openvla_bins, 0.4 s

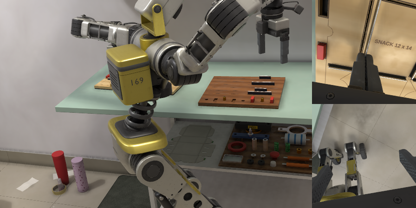R 368 -157 1417, 12 90 41, 35 35 -87, 110. L -172 -183 2266, 12 90 41, 88 9 -46, 1. Base. Camera 811, -12 -90 -41

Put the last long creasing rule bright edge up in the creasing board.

128 128 128 128 128 128 255 125 134 132 126 125 127 0 128 128 128
